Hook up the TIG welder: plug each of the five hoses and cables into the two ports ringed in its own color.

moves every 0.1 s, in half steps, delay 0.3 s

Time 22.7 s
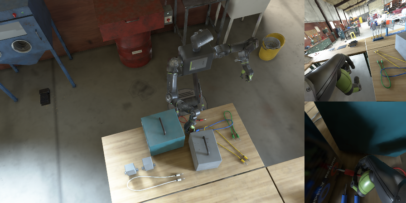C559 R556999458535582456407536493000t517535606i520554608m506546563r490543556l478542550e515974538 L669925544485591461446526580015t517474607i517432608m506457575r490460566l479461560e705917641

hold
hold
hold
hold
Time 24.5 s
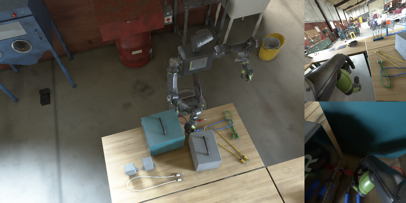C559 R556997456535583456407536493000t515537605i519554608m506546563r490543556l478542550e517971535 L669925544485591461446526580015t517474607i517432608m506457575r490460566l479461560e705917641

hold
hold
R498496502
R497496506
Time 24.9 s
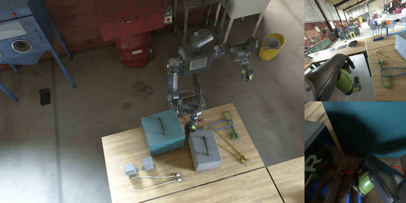C559 R557997455535583456407536493000t516537605i519554608m506546563r490543556l478542550e517970535 L669925543485591461446526580015t517474607i517432608m506457575r490460566l479461560e705916641

R497498504
R498498502t503515492i504483489
R499496496t503513493i504485490
R500494490t502509496i502489494m500500499r500500499l501501500
R503494484t502508496i502490494
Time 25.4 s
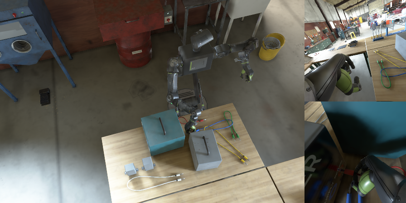C559 R557997455535583456407536493000t517537605i519554608m506546563r490543556l478542550e517971535 L669925543485591461446526580015t517474607i517432608m506457575r490460566l479461560e705917641

R504494480t503510495i503488492
R504492476t503512494i502486490
R503492474t504513494i503484490
R503494472t505515493i504483489m500500501
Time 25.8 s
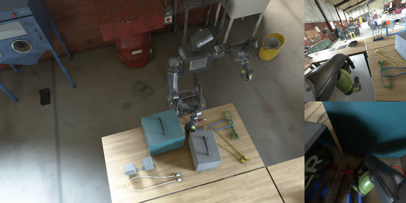C559 R557997455535583456407536493000t516537605i520554609m506546562r490543555l478542550e518970535 L669925544485591461446526580015t517474607i517432608m506457575r490460566l479461560e705917641

R504494470t505516492i504481487e505482487
R504494476l500499501
R505492483
R503492486
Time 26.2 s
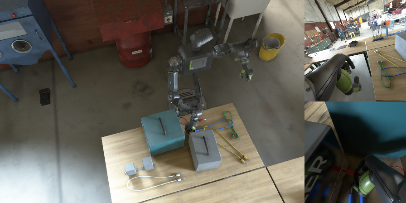C559 R558997453535583456407536494000t515538604i519554608m506546562r490543555l478542550e520969534 L669925545485591460446526580015t517474607i517432608m506457575r490460566l479461560e705916641

R501492486
hold
hold
hold
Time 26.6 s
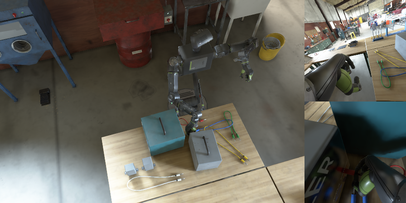C559 R558997452535583456407536494000t515538604i519554608m506546563r490543555l478542551e520967532 L669925544485591461446526580015t517474607i517432608m506457575r490460566l479461560e705916641

R497496495
R493498505
R492498509
R492498513
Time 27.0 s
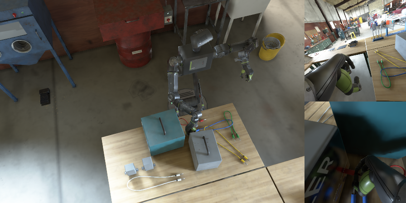C559 R558997452535583456407536494000t515538604i519554608m506546563r490543555l478541551e520967532 L669925544485591461446526580015t517474607i517432608m506457575r490460566l479461560e705917641

hold
R495496507
hold
hold
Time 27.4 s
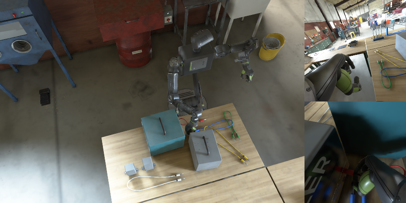C559 R558997452535582455407536493000t517537605i519553609m506546563r490543555l478541551e518969533 L669925543485591461446526580015t517474607i517432608m506457575r490460566l479461560e705917641

Rt503517490r500500501
R495498507
hold
Rt502511494i502489491m500499502r500499502l501500501
Rt501499499i500503497m500498507r500500504l501497503
Rt500491502i498513499m500499507r500498507l501498505
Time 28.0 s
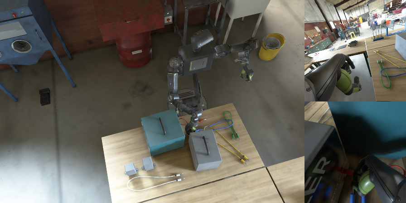C559 R558997452535582456407536493000t517537605i519553609m506546563r490543556l478541551e518969533 L669925543485591461446526580015t517474607i517432608m506457575r490460566l479461560e705917641

Rt499490502i498515499m500499508r500499505
Rt499490502l500500503
Rt500496500i499504500m500500503r500500502
Rl500500502
Rt500501499i500499500r500500502
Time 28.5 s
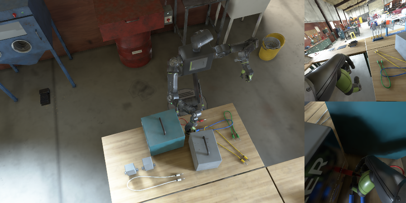C559 R557997453535582456407536493010t517529607i518565608m506544571r490541562l479539556e517969534 L669925544485591461446526580015t517474607i517432608m506457575r490460566l479461560e705917641

Rl500500502
Rr500499501
hold
Rr500499501
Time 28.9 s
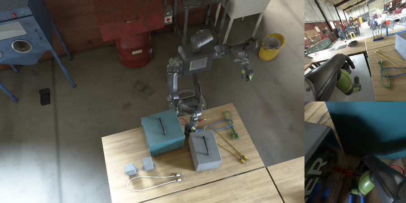C559 R557997453535582456407536493015t517525606i517568607m506544574r490541565l478539558e518969534 L669925543485591461446526580015t517474607i517432608m506457575r490460566l479461560e705917641

R498496502
R495488505500492502500
R492478509502484502500
R492470513503474505500
R494466513503468507500
R499472514502464509500
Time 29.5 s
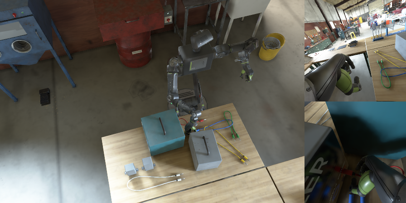C559 R557996453536583456407536491015t517526606i517568607m506544574r490540566l478539560e517969534 L669925544485591461446526580015t517474607i517432608m506457575r490460566l479461560e705917641

R504478513501464508500
R508484512501464506500
R512488512501464506500
R514492511501464508500e482490499
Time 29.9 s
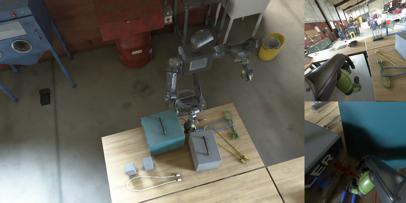C559 R557990457540585467410531471015t517526606i517568607m506544574r490540566l478539560e511968533 L669925544485591461446526580015t517474607i517432608m506457575r490460566l479461560e705917641

R516494511501464508500e482488497
R516496511499464508500
R516498511499464508500
R519500510497464507500
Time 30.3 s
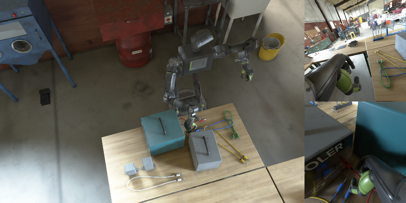C559 R559988459543588478419526447015t517526606i517568607m506544574r490540566l478539560e507966533 L669925544485591461446526580015t517474607i517432608m506457575r490460566l479461560e705917641

R521500510497464507500
R521504510497464507500
R523504508497464506500
R522506510497464506500
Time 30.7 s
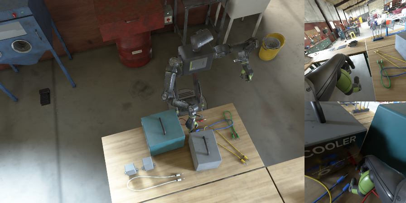C559 R564988462541590489435521427015t517526606i517568607m506544574r490540566l478539560e504965533 L669925544485591461446526580015t517474607i517432608m506457575r490460566l479461560e705917641

R522504510495464505500
R522504510495464505500
R522506510495464505500
R523506508493464505500
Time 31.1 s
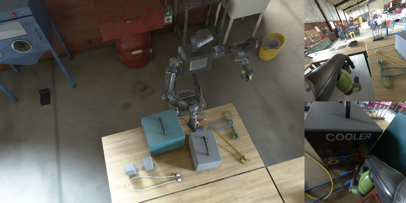C559 R569989464538592498457516411015t517526606i517568607m506544574r490540566l478539560e503965533 L669925544485591461446526580015t517474607i517432608m506457575r490460566l479461560e705917641

R523506508493464505500
R522506510493464505500
R524506511493464503500e494492497
R524506511493464503500
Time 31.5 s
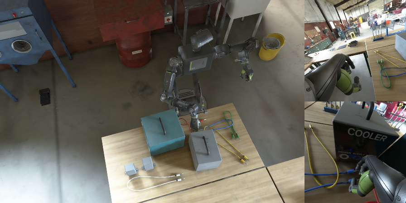C559 R574991466534594503482510402015t517526606i517568607m506544574r490540566l478539560e502965534 L669925544485591461446526580015t517474607i517432608m506457575r490460566l479461560e705917641

R522504510491466502500
R519504510492470501500
R515504509494474501500
R511502506496480501500
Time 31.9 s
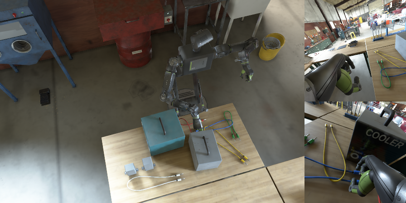C559 R580993468529595507509505401015t517526606i517568607m506544574r490540566l478539560e502964533 L669925544485591461446526580015t517474607i517432608m506457575r490460566l479461560e705917641

R509500506498486500500
R504500503498492500500
R500498502
hold
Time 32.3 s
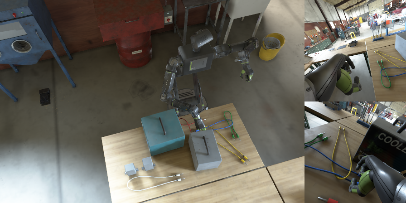C559 R584994470526596508528500404015t517526606i517568607m506544574r490540566l478539560e502964533 L669925544485591461446526580015t517474607i517432608m506457575r490460566l479461560e705917641

hold
B499500500
B490500500
B475500500
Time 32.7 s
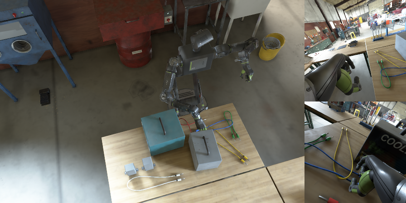C559 R584994470526596508532500405015t517526606i517568607m506544574r490540566l478539560e502964533 L669925544485591461446526580015t517474607i517432608m506457575r490460566l479461560e705917641

B461499500
B454499500
R494492511 B457500500
B469500500
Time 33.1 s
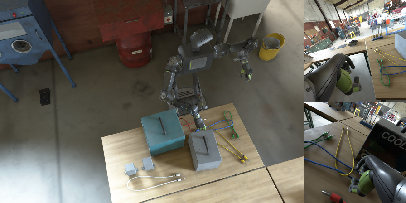C559 R583995475526596509532500405015t517526606i517568607m506544574r490540566l478539560e501964537 L668926548485591462446525580015t517474607i517432608m506457575r490460566l479461560e704917645

B487500500
hold
hold
hold
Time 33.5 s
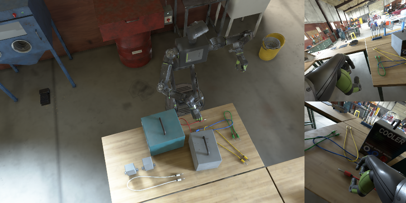C559 R578993495526596507532498405015t517526606i517568607m506544574r490540566l478539560e496964555 L662924569485590460446527580015t517474607i517432608m506457575r490460566l479461560e699917662

hold
hold
hold
hold
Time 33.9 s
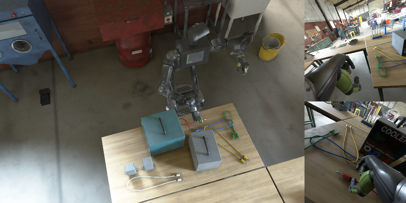C559 R579995490526596509532500405015t517526606i517568607m506544574r490540566l478539560e496964554 L664926563485591461446525580015t517474607i517432608m506457575r490460566l479461560e699917662

hold
hold
R498512502
R495524503
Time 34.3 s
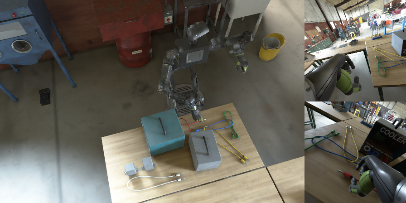C559 R579994492526596508532499405015t517526606i517568607m506544574r490540566l478539560e496964555 L663925566485591461446526580015t517474607i517432608m506457575r490460566l479461560e699917663

R496528501
R498522502
R498512500
hold
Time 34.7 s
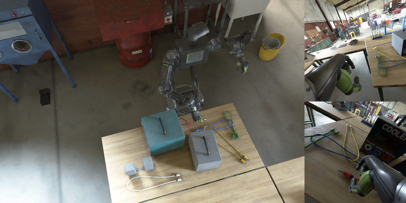C559 R578998491526596508532500405015t517526606i517568607m506544574r490540566l478539560e496965555 L663925565485591461446526580015t517474607i517432608m506457575r490460566l479461560e699917662

R498498502
hold
hold
hold
R499514496502500500500
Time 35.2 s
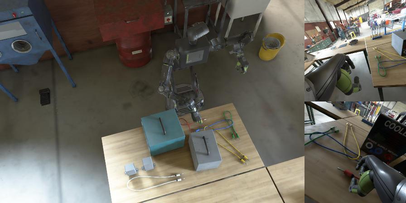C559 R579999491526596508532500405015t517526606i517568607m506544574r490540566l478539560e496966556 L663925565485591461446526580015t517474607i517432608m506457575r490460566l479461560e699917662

R501530492
R503536496
R500536500500502500500
R498526502
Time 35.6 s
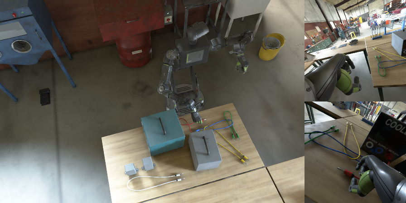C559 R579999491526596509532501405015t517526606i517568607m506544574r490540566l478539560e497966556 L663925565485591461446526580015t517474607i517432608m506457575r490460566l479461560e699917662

R498512502
hold
hold
hold
